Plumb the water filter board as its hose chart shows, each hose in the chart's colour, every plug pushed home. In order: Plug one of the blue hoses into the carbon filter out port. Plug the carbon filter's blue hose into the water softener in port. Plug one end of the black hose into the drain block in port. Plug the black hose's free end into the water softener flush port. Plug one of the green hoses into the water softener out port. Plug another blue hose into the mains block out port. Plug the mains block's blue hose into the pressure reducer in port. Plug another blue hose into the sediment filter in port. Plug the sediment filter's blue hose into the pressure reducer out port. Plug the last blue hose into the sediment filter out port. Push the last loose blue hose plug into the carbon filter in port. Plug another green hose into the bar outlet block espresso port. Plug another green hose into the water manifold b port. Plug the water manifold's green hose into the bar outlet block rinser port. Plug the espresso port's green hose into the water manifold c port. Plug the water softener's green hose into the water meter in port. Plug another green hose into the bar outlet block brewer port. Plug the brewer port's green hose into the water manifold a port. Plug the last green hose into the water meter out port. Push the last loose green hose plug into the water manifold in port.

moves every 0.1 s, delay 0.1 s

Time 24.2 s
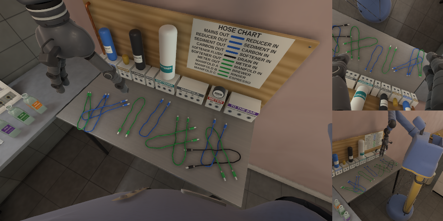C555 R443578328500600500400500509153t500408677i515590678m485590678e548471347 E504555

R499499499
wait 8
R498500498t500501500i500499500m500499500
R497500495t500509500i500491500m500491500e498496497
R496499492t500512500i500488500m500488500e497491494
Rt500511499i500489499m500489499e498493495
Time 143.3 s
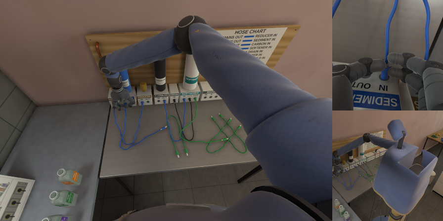C551 R428697416500600507401501483003t500485660i515509661m485511661e519559378 E491551

Rt500504498i500498498m500497498
Rt500500498i500504499m500502498
Rt500495499i500509499m500507499
Rt500493500i500511500m500509500
Rt500493500i500508500m500507500
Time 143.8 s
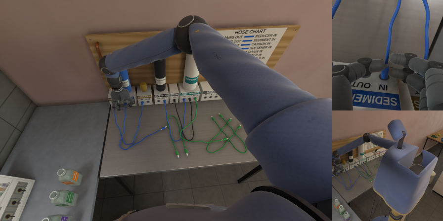C551 R428697416500600507401501483009t500483658i515514660m485515660e519559379 E491551

hold
R500500498t500499500
hold
R500493496t500498500i500503500m500503500
R500481492
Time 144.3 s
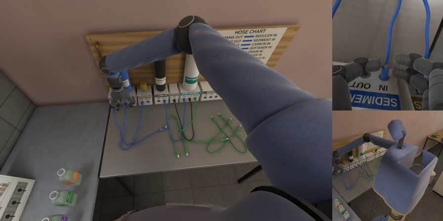C551 R428697416500600507401501483020t500478659i515520660m485520660e519559378 E491551

R508475487500504500500i500503500
R521478482500511500500e525488506
R537486478499520500500e539494507
R550495475499527500500
R558501474499531500500
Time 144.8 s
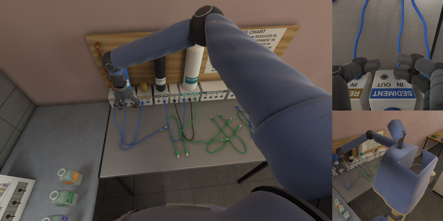C551 R440688407501600507400500505025t500476659i515523660m485523660e531554381 E491551

R560503473499532500500e559512503
R559502473499533500500e558511500
R558502473499533500500e555510498
R558505473499532500500
R557508474499531499500
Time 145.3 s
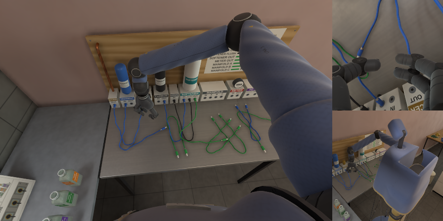C551 R471690392503600506421499561025t500476659i515523660m485523660e563558382 E491551

R546515479499525499500
R528529486499516500500e524523493
R513536493499508500500e508525495
R503533497e499523497
R500522499e496514499
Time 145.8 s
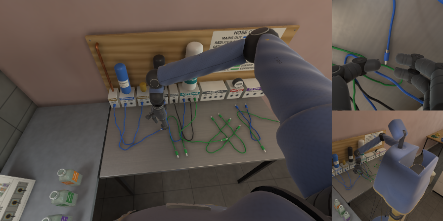C551 R488704384504600503445500583025t500476659i515523660m485523660e581569379 E491551

R499509498e499508499
Re502503499
hold
R500498499
hold
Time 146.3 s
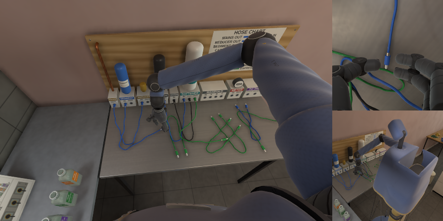C551 R489707384504600503445500583025t500476659i515523660m485523660e580572378 E491551

R499500499
R498509499500501500500
R498519498
R498523497500501499500
R498521497
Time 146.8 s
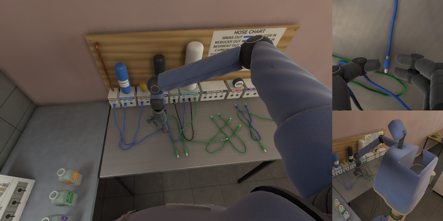C551 R488713384504600502445500584025t500476659i515523660m485523660e580575378 E491551

R498516499501501500500e495509499
R500512499t500505500i500496500m500496500e498506499
R500506499t500506500i500495500m500495500e500505499
R499503498i500495500m500495500
Rt500504500i500495500m500495500
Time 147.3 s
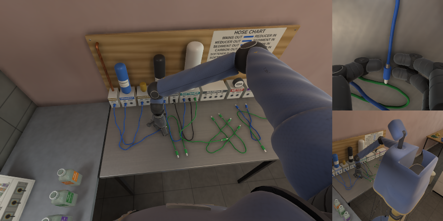C551 R488720384505600503446500584017t500480659i515519660m485519660e577580377 E491551

Ri500496501m500495500
Rt500503500i500496501m500495500
Rt500503500i500496501m500495500
Rt500499500i500496501m500500499
Ri500496501m500501500
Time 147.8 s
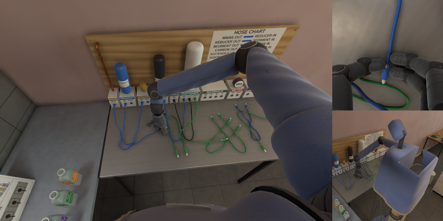C551 R488720384504600503446500584008t500484659i515513660m485514661e577580377 E491551

R500500499i500495500
Ri500495500
Ri500495500
Ri500496501
Ri500496500
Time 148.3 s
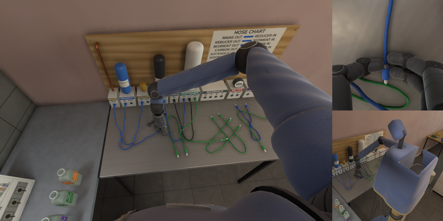C551 R488720384504600503446500584007t500482659i515507660m485515660e577580377 E491551

Rt500501500i500501500m500499499
Rt500505498i500498499m500496498
R500499498t500509496i500495497m500493497
R499495499t500511495i500493496m500492496
R499490499m500492496
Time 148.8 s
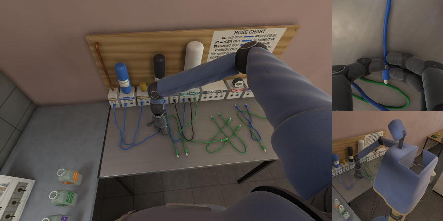C551 R488720384504600503446500584004t500484658i515506659m485513660e578580377 E491551

R499482499i500492496
R500478499
R500484498t500509495
Rm500492496
hold
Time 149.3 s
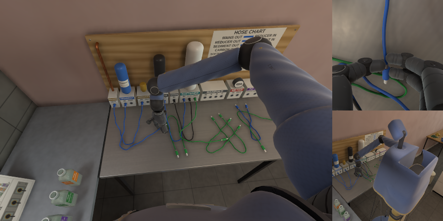C551 R488713384504600503446500584002t500485658i515506660m485513660e579576378 E491551

hold
R490496494
R483490489m500492497
R484474490e490487504
R490458495500498500500e497473505
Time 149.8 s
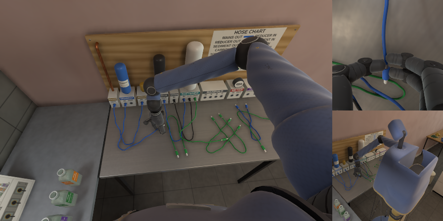C551 R484710381505600503446500584002t500485658i515506660m485513660e576576378 E491551

R490453504502489502500t500510495i500492496m500491496e503468504
R488459513505479504500t500512493i500490494m500489494
R485473521507471506500t500514492i500488494m500488494
R483488525507466508500t500516490i500487492m500486492e518491497
R482497526506464509500t500518489i500485491m500485491e522496496
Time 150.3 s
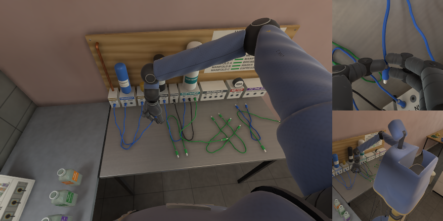C551 R477691388495599511421489561001t500485658i515505660m485512660e579562380 E491551

R483501527505464510500t500520487i500484490m500483490e526502494
R484503529504465511500e524504494
R484504529503468511500e518506495
R487508528501475509500e509510497
R489511528500482507500e500510499
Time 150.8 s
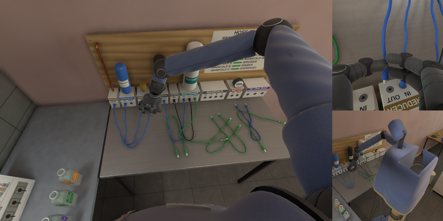C551 R468693403471595508404471502000t500486658i515505660m485512660e587561378 E491551

R492514524500490504500e495511500
R496512519i500484490e494512500
R499507510t500518488i500485491m500484491e497506500
R500502503501500501500t500517490i500486492m500485493
Rt500515491i500488493m500487493
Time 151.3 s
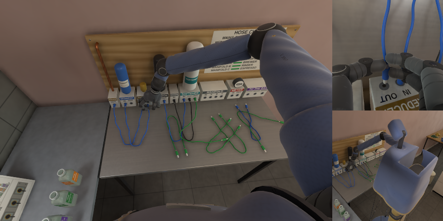C551 R466698413466594503406466490000t500486659i515505660m485512660e585565378 E491551

Rt500512493i500490495m500490495
Rt500510494i500492495m500491495
R499498500
R499497502
R499497503501500500500
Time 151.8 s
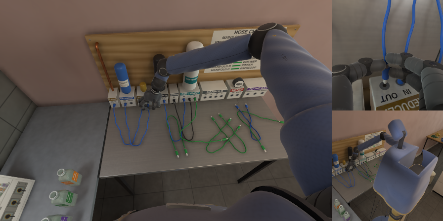C551 R466698414465594504407466490001t500485659i515505660m485512661e585565378 E491551

R500498502
R500499502
R499499504
R498499505
R498498505
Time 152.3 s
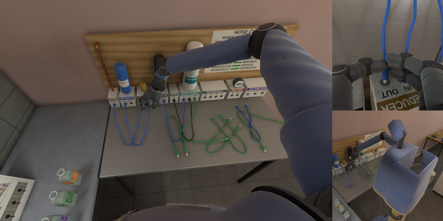C551 R466698416465594504407466490001t500485659i515505660m485512661e585565378 E491551

Rt500511493i500491495m500490495
Rt500513492i500489494m500488494
Rt500515491i500488493m500487493
R499499500t500517489i500486492m500485492
Rt500520487i500484490m500483491
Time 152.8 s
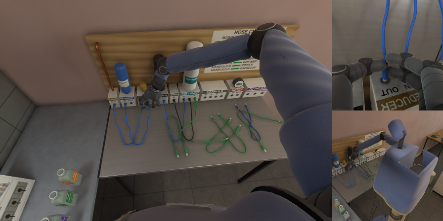C551 R466698417465594504407466490000t500485659i515505660m485512660e584565378 E491551

R498498502t500521486i500483489m500483490
R498498504
R498498505m500483490
R498498506
R498498508
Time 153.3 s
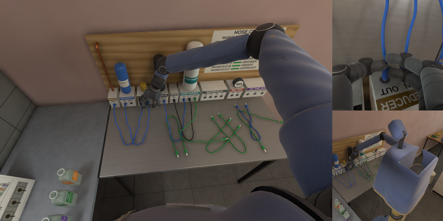C551 R465698419465594504407466490000t500486659i515504660m485511660e584565379 E491551

R498498510
R498498512
R498498510
R498498510
R498498509
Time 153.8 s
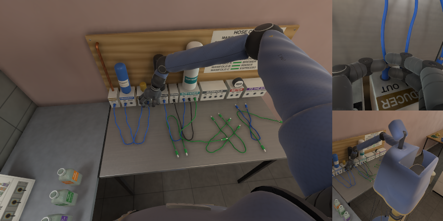C551 R465698421465594504407466490000t500486659i515504660m485511660e583566379 E491551

R498498504
R499498499
R499498498
R499498498
hold
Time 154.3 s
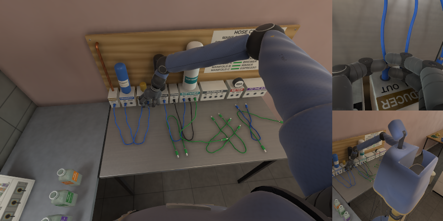C551 R465698419465594505407466490000t500486659i515504660m485511660e584566378 E491551

hold
Rt500518487i500486491m500485491
Rt500509493i500498495m500494495
Rt500497498i500511499m500505499
Rt500493499i500515500m500508500
Rt500492500i500514500m500509500
Rt500494501i500509501m500506501
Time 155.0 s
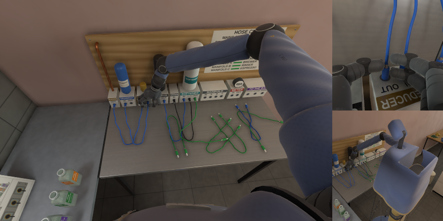C551 R465698419465594505407466490013t500481658i515515659m485517660e584565378 E491551

Rt500498500i500503500m500502500
hold
R502494496t500498500i500502500m500503500e502495500
R506483493
R516476491500500499500m500502500
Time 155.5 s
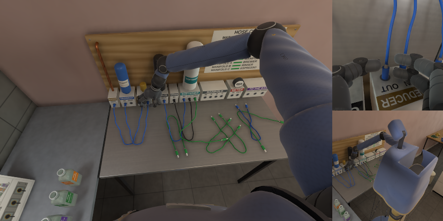C551 R466696418465594505407466490023t500477658i515522660m485522660e584564378 E491551

R530477490500499498500
R545485492500498498500e536485490
R557493496500498497500e539488488
R563499497499498496500e539489486
R563500497499498496500e538491485
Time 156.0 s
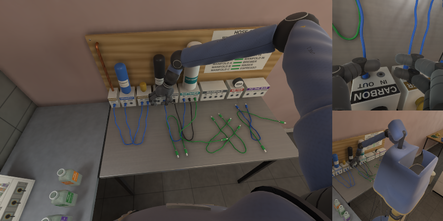C551 R489689415469595504406470488025t500475658i515523660m485523660e601556374 E491551

R562499497500498496500e538492484
R563500496500498495500e537494483
R563499497500497495500e535492482
R563498499500497495500e534492481
R563500499500498495500e532492481
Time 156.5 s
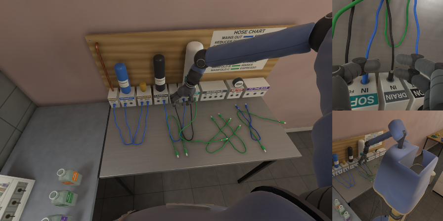C551 R523689413476597503404477483025t500475658i515523660m485523660e622551363 E491551

R563499501500498496500e531494479
R563498503501498496500e528493479
R563500503501498495500e526495480
R563498506501498495500e523496481
R563499507500498495500e526506479
